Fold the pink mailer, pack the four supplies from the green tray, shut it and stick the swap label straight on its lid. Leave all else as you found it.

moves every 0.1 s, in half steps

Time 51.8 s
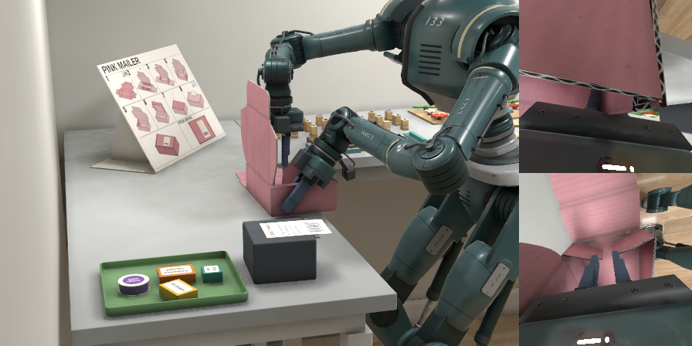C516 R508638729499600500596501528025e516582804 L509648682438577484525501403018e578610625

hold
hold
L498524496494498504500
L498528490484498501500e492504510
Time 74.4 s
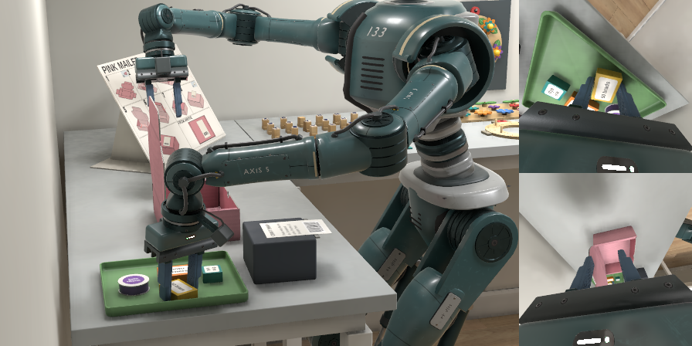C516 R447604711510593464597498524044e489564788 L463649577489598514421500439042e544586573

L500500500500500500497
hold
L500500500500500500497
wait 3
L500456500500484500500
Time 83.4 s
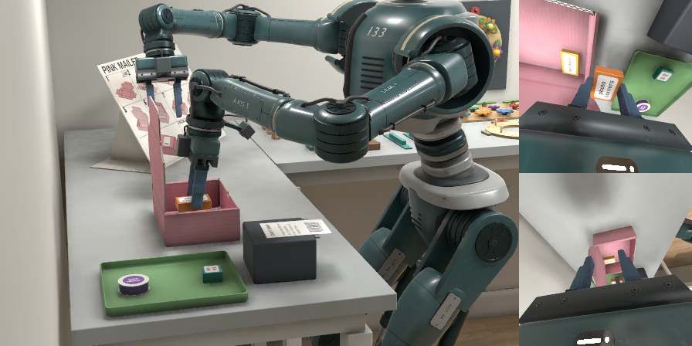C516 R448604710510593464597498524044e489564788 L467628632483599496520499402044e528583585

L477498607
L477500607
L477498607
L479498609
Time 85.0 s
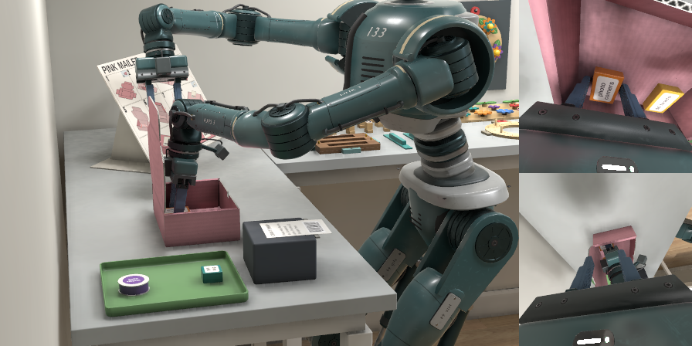C516 R448604710510593464597498524044e489564788 L453650679484599496521499402055e511592624

hold
hold
L508454502
L516410503e491456482
L521396489
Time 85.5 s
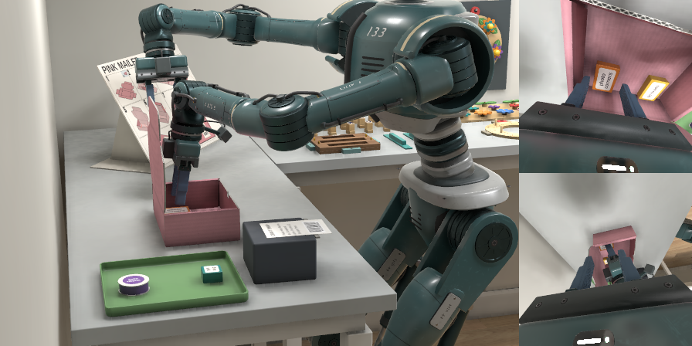C516 R448604710510593464597498524044e489564788 L455641679483599496521500402055e510588622

L522410467500498500503
L523444435
L522476409
L523494395
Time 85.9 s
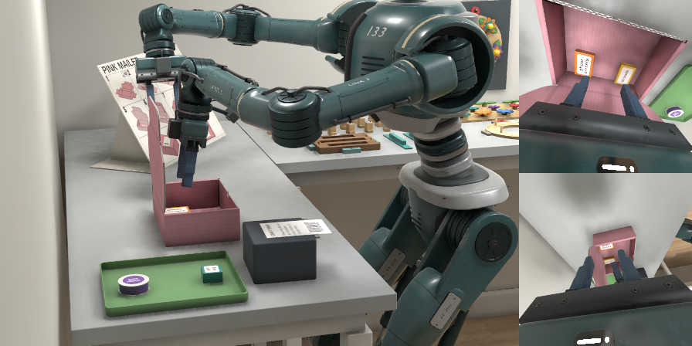C516 R448605711510593464597498524044e489564788 L459628667483598496522500402058e513583609

L523500393500500500503e544498410
L523502393
L521502393
L521502391
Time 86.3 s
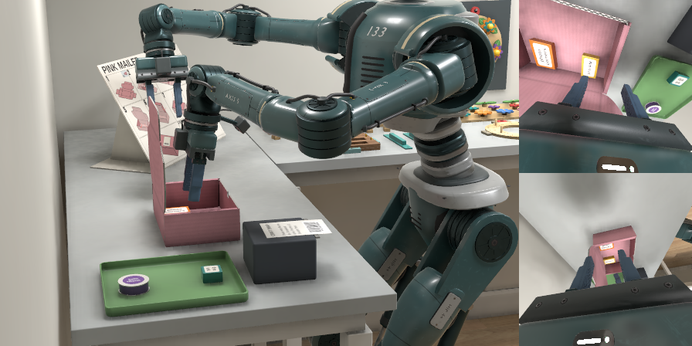C516 R448604710510593464597498524044e489564788 L465628641483598496522500402061e524583590

L521502391500500498504
L521502393
L513502394
L491504395e540484464
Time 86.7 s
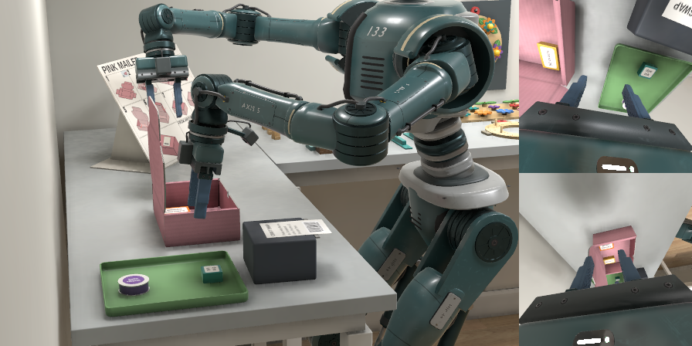C516 R448604710510593464597498524044e489564788 L468628618483599496522500402065e537583577

L464504402500498500503e519488483
L442504411e492492504
L430508419
L425508422498500500500
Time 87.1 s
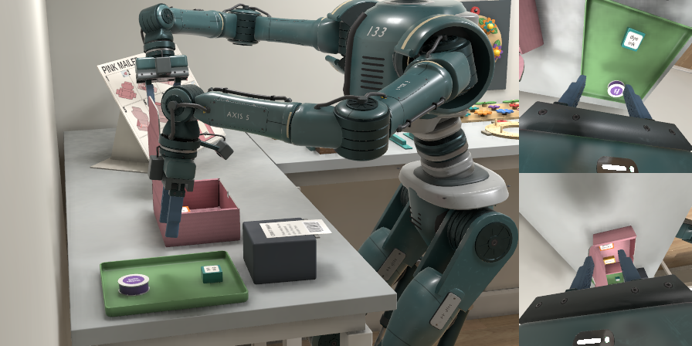C516 R448604710510593464597498524044e489564788 L458629601483599496523500403068e537581576

L427512427498500500504
L437534437
L452552454
L475542477
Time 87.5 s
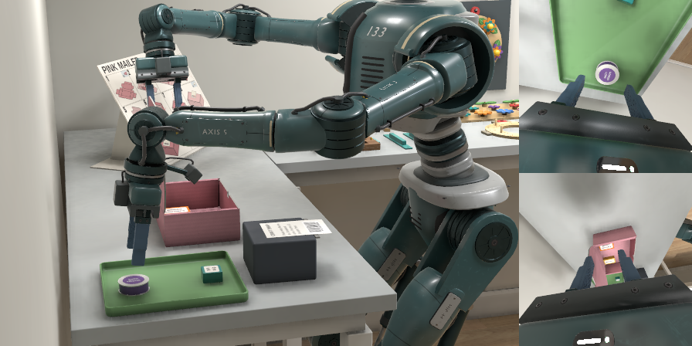C516 R448605710510593464597498524044e489564788 L445636587484599496523500403072e529582584

hold
L498502502
hold
hold
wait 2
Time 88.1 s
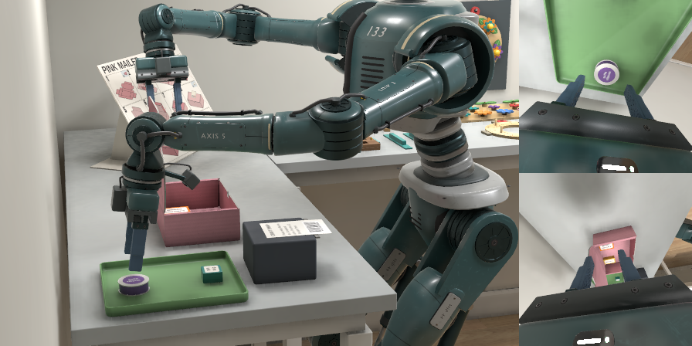C516 R448604710510593464597498524044e489564788 L444638586483598495523499403072e528583585

L498524500502498500500
L498548500
L500556498
L500546498
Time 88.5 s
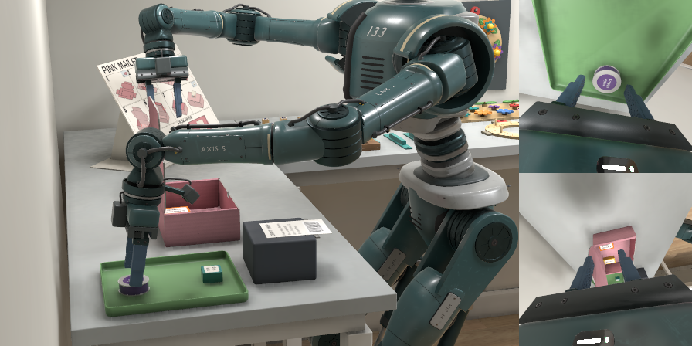C516 R448605710510593464597498524044e489564788 L444645586483599496524500403072e528586587

L500526500
hold
L500500500
L500500500500500500497
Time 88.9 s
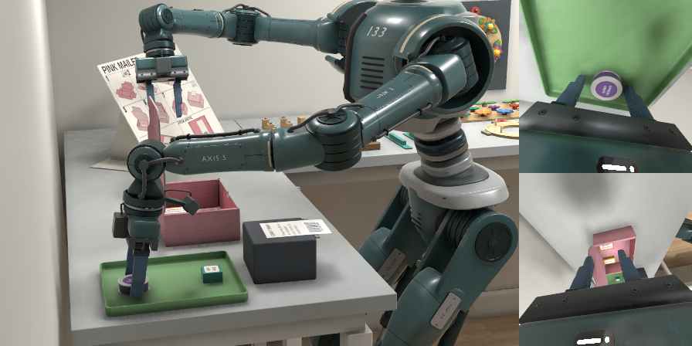C516 R448604710510593464597498524044e489564788 L444649586483599496524500403072e528588587

hold
L500500500500500500497
hold
L500500500500500500497
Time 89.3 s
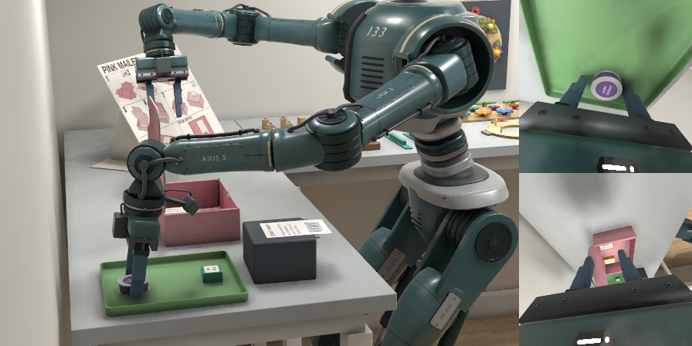C516 R448604710510593464597498524044e489564788 L444649586483599496524500403066e528588587

hold
L500500500500500500497
hold
L500500500500500500497
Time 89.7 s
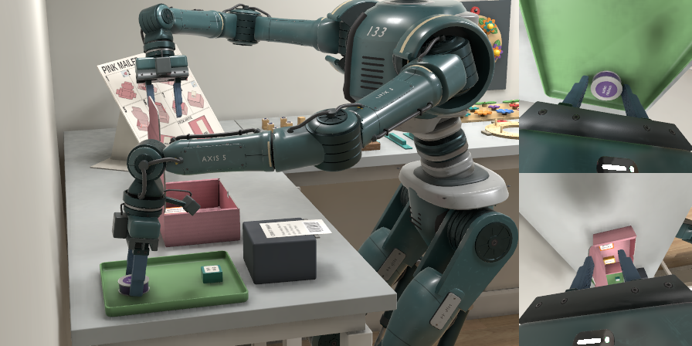C516 R448604710510593464597498524044e489564788 L444649586483599496524500403060e528588587

hold
L500500500500500500497
hold
L500500500500500500497
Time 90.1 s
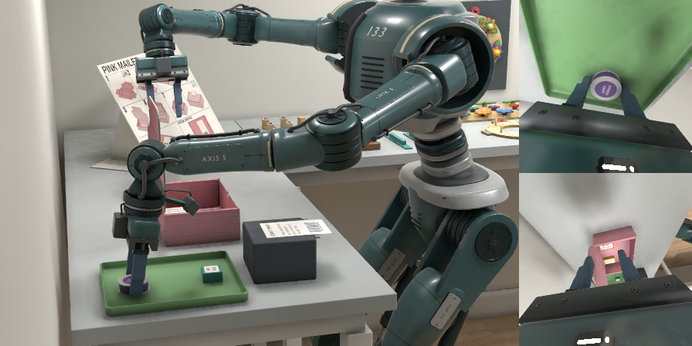C516 R448604710510593464597498524044e489564788 L444649586483599496524500403054e528588587

hold
L500500500500500500497
hold
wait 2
L500456500
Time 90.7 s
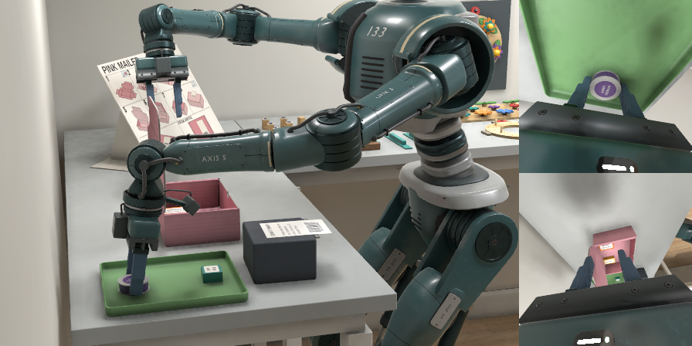C516 R448605710510593464597498524044e489564788 L444649586484599496524500403051e528588587

L504414502e507458478
L517402519
L538424538
L555454557500500500500
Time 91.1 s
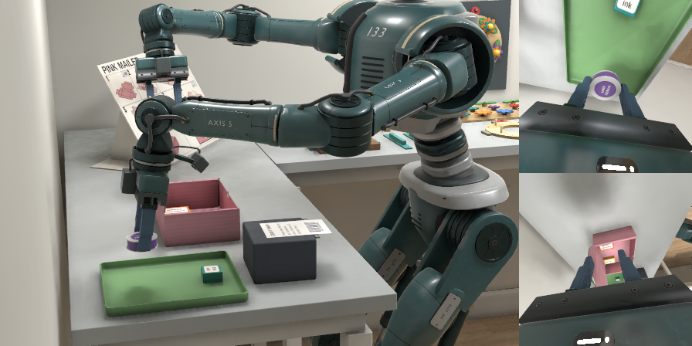C516 R448605711510593464597498524044e489564788 L447632590483598496524500403051e531581581

L565478569
L571492577
L570496579
L566496583e517504489
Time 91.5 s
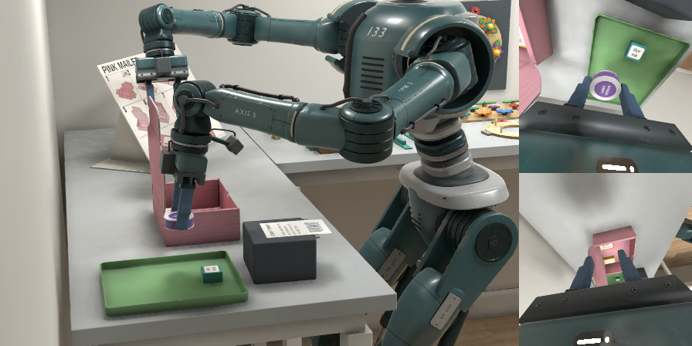C516 R448604710510593464597498524044e489564788 L464628608483598496524500403051e539582575

L556496587e502498498
L538498596
L519500605
L507500606500502500500
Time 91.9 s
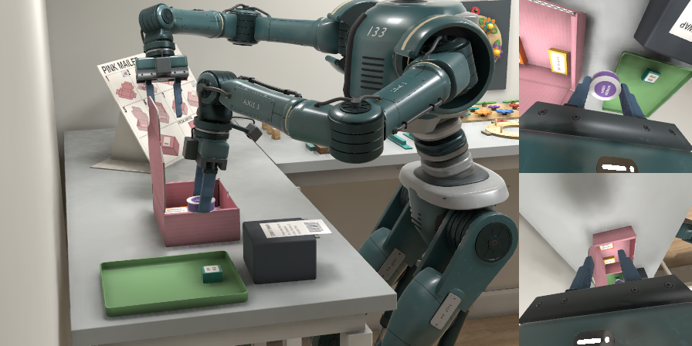C516 R448605710510593464597498524044e489564788 L471628629483598496524500403051e535582578

L503498606
L503498606
L501498606
L501500606
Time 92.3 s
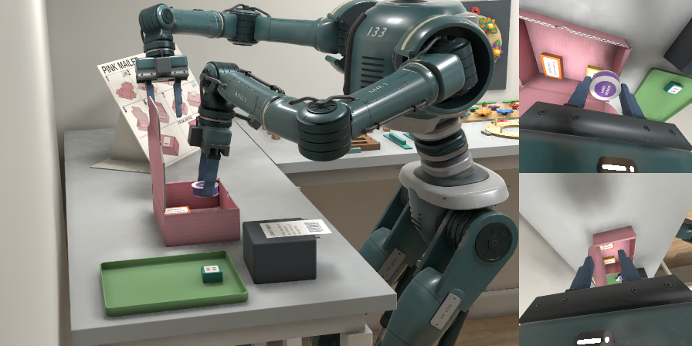C516 R448604710510593464597498524044e489564788 L471627652483598496523500403051e524585591

L501504600e455500568
L498524582
L493542560
L490558534
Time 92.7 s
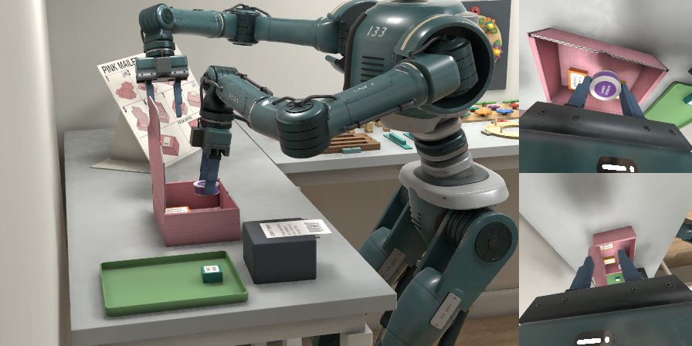C516 R448604710510593464597498524044e489564788 L470633668483598496523500403051e516587604

L489562512
L490560500
L492554498
L492544498
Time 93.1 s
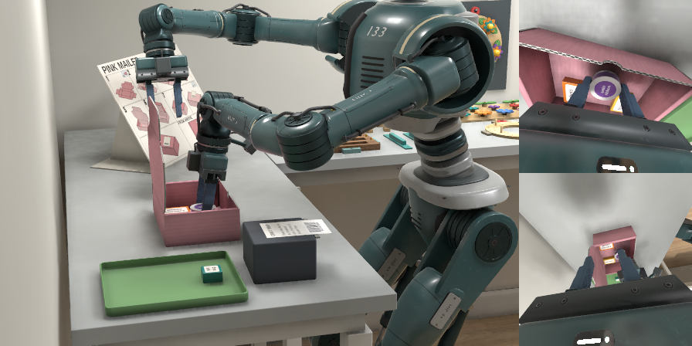C516 R448604710510593464597498524044e489564788 L468645668483598496523500403051e517593606

L494536500500500500511
L496522500
hold
hold
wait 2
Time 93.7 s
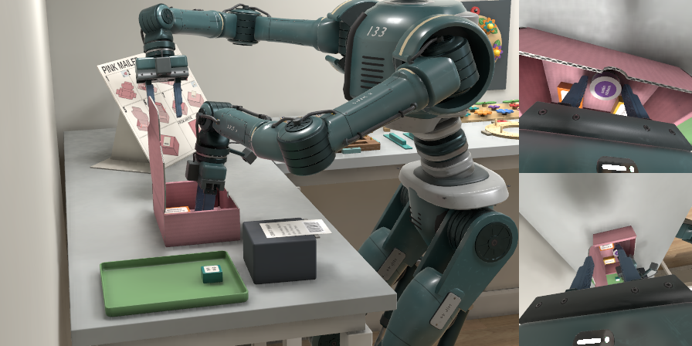C516 R448604710510593464597498524044e489564788 L468650668483598496523500403062e517595607

L506456500
L514414501e491458486
L516398493
L513410475500502500500
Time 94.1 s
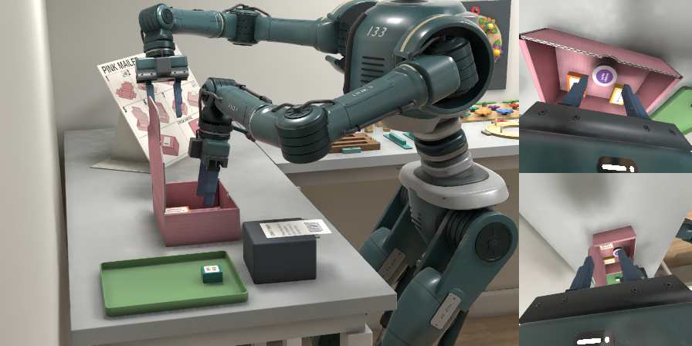C516 R448605711510593464597498524044e489564788 L470635667483598496523500403062e516588604

L503442442
L494474414500502498497
L489494399500502498500
L487500397500502500500
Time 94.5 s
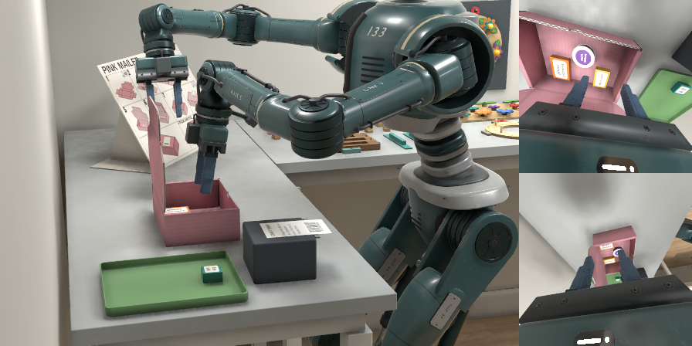C516 R448604710510593464597498524044e489564788 L469627651483598497521500402059e522584593

L487502397500502500500e545490442
L487502397500504500500e545486446
L487502395
L489502397500502500497
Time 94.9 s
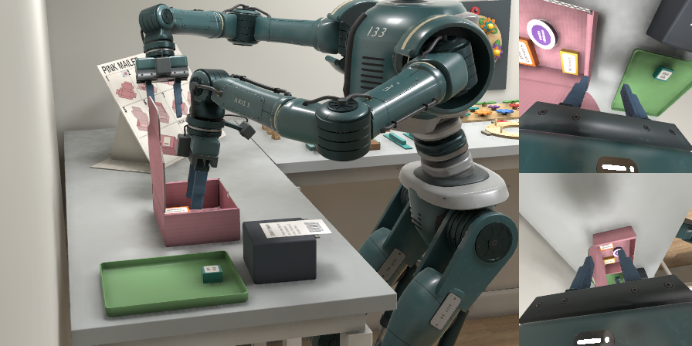C516 R448605710510593464597498524044e489564788 L466628629483598497519500402059e532582581

L499502398500502500500
L511506398500502500500
L528510403500502500500
L542518414500504500500
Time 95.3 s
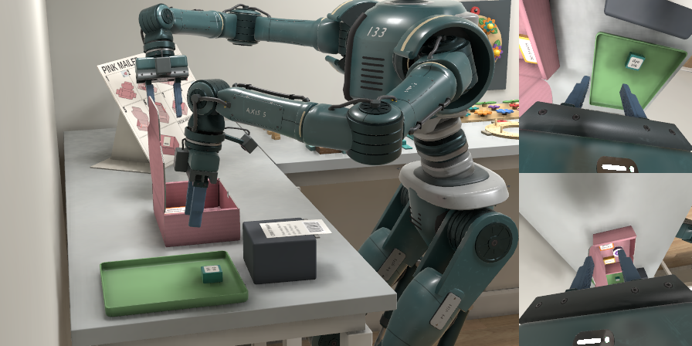C516 R448604710510593464597498524044e489564788 L468628610483598498518501402056e544582572

L541540430
L532558449498502500500
L517542475
L504516492
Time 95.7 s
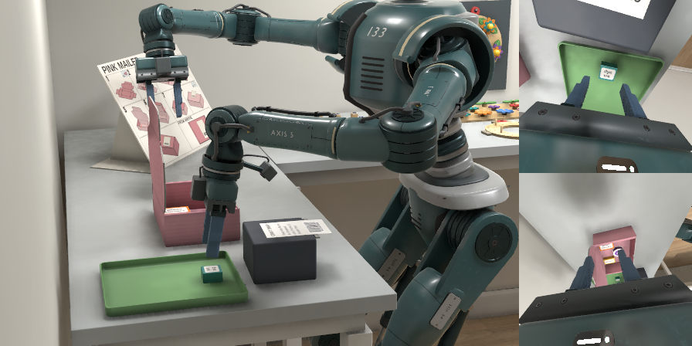C516 R448604710510593464597498524044e489564788 L476638596483598498516500401056e554584567

hold
hold
L502524500e500500500
L502548500500498498500
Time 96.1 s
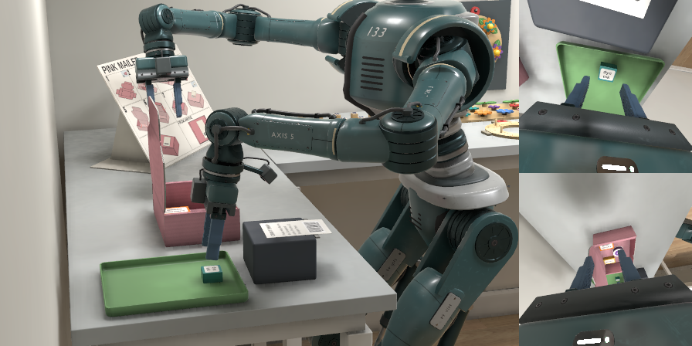C516 R448604711510593464597498524044e489564788 L476640596483598497516500401056e554584567

L502556498
L502546500
L502528500
hold
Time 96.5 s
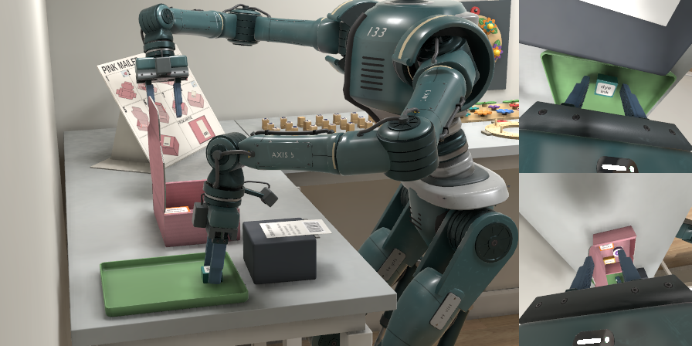C516 R448604710510593464597498524044e489564788 L476649596484599497517500401056e554587568

hold
L500500502500500500497
hold
L500500500500500500497
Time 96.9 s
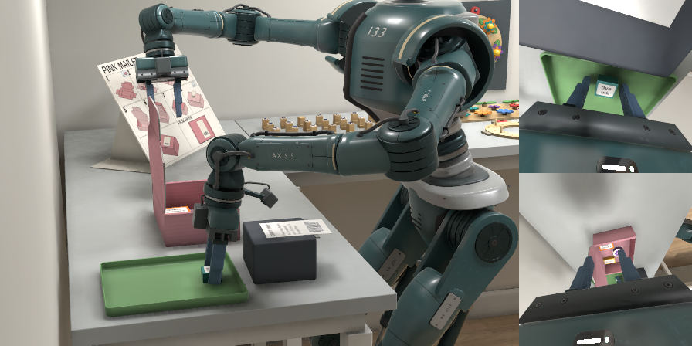C516 R448604710510593464597498524044e489564788 L476649596483599497517500401053e554587568

hold
L500498500500500500497
hold
L500500500500500500497
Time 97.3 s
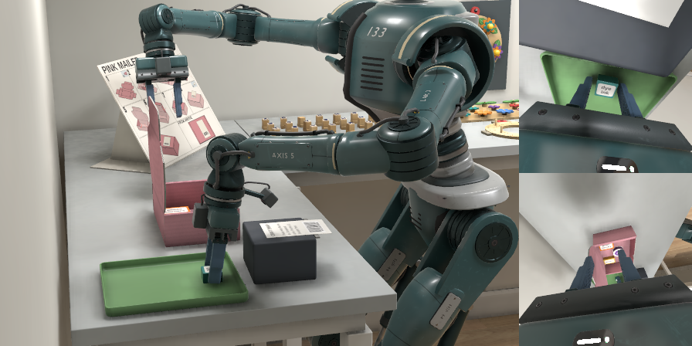C516 R448604710510593464597498524044e489564788 L476649596483599497517500401047e554587568

hold
L500500500500500500497
hold
L500500500500500500497
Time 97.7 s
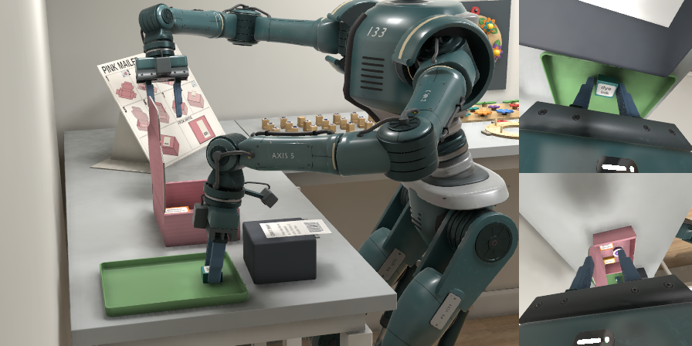C516 R448604710510593464597498524044e489564788 L476649596483599497517500401041e554587568

hold
L500500500500500500497
hold
L500500500500500500497
hold
